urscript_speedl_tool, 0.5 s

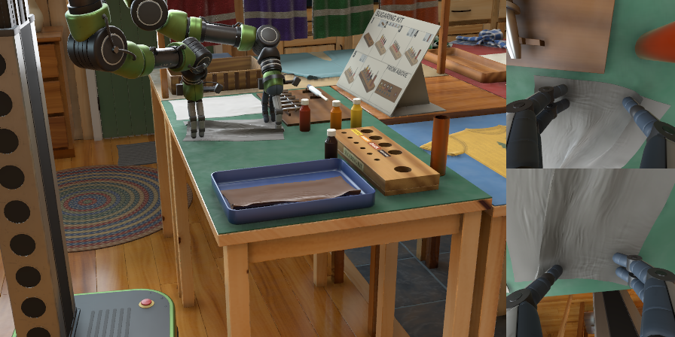R -183 572 1810, 0 100 -1, 22 -1 -97, 75, tips 0 -50 145, 12 40 146, -12 44 146. L 44 572 1857, 0 100 2, 23 2 -97, 78, tips 0 56 145, 12 -41 146, -12 -38 146. Base. Camera 1389, -1 36 93, 100 3 0

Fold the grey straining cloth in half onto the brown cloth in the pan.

speedl(in_tool([0.000, -0.001, 0.000, 0.00, 0.00, 0.00]), a=5) # right
rq_move(179) # right
set_thumb([0.000, 0.021, -0.004]) # right
set_index([0.000, -0.023, -0.002]) # right
set_middle([0.000, -0.021, -0.003]) # right
speedl(in_tool([0.000, 0.000, 0.000, 0.00, 0.00, 0.00]), a=5) # left
rq_move(105) # left
set_thumb([0.000, 0.032, 0.003]) # left
set_index([0.000, -0.028, 0.002]) # left
set_middle([0.000, -0.038, 0.004]) # left
set_base([0.000, 0.000, 0.000])
